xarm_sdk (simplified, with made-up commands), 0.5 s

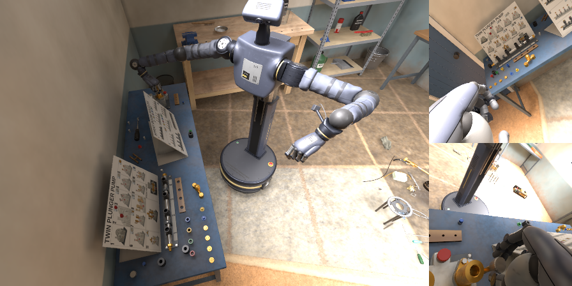R 396 -603 963, 0 0 -100, -28 96 0, 21, tips 15 28 125, 24 63 125, 7 65 126, -10 40 66, -21 39 59. L 419 460 1154, 0 0 -100, -88 48 0, 23, tips 17 -21 106, 16 -73 108, 6 -44 74, -10 -40 66, -21 -39 60. Base. Camera 998 563 1860, -45 -45 -77, -68 73 -4
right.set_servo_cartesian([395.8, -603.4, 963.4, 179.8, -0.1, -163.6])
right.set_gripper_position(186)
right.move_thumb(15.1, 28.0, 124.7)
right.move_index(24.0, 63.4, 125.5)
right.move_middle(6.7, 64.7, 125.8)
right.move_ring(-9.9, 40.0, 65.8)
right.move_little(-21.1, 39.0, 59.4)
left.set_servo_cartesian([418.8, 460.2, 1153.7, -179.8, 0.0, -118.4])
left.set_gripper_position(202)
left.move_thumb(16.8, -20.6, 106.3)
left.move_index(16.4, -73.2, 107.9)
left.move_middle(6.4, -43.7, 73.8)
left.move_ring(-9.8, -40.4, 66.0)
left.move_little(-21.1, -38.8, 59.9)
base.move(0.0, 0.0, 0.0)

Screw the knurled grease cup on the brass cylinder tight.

right.set_servo_cartesian([395.8, -603.7, 962.9, 179.7, -0.1, -164.8])
right.set_gripper_position(34)
right.move_thumb(16.1, 41.9, 120.7)
right.move_index(22.9, 58.7, 123.4)
right.move_middle(5.7, 57.5, 122.2)
right.move_ring(-9.8, 40.0, 61.0)
right.move_little(-20.5, 39.5, 54.8)
left.set_servo_cartesian([419.0, 460.0, 1153.7, -179.8, 0.0, -118.4])
left.set_gripper_position(203)
left.move_thumb(16.9, -20.7, 106.3)
left.move_index(16.3, -72.7, 107.6)
left.move_ring(-9.8, -40.4, 65.7)
left.move_little(-20.9, -38.7, 59.9)
base.move(-0.1, -0.2, 0.0)
